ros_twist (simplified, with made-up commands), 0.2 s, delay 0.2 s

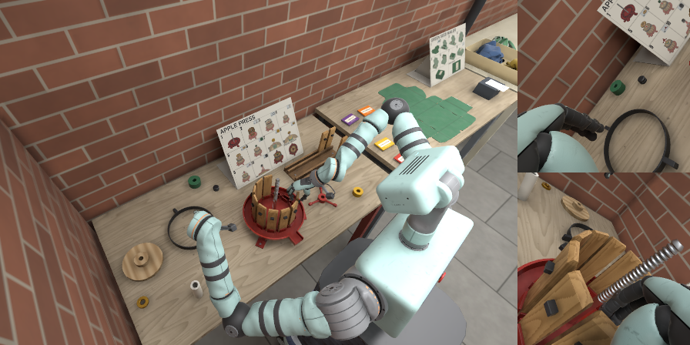R 431 -44 178, 1 4 -100, 79 61 3, 25, tips 13 21 104, 18 58 105, 4 58 106. L 524 318 242, 0 0 -100, -96 30 0, 81, tips 13 10 103, 18 -89 104, 3 -90 105. Base. Camera 79 527 1092, 46 -46 -76, -68 -73 3

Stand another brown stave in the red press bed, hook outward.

right_twist: {linear: {x: 0.001, y: -0.004, z: 0.096}, angular: {x: 0.00, y: 0.00, z: 0.00}}
right_gripper: {position: 0.025}
right_thumb: {thumb_x: 0.000, thumb_y: 0.000, thumb_z: 0.000}
right_index: {index_x: 0.000, index_y: 0.000, index_z: 0.000}
right_middle: {middle_x: 0.000, middle_y: 0.000, middle_z: 0.000}
left_twist: {linear: {x: 0.000, y: 0.000, z: 0.000}, angular: {x: 0.00, y: 0.00, z: 0.00}}
left_gripper: {position: 0.081}
left_thumb: {thumb_x: 0.000, thumb_y: 0.000, thumb_z: 0.000}
left_index: {index_x: 0.000, index_y: 0.000, index_z: 0.000}
left_middle: {middle_x: 0.000, middle_y: 0.000, middle_z: 0.000}
cmd_vel: {linear: {x: 0.000, y: 0.000}, angular: {z: 0.00}}
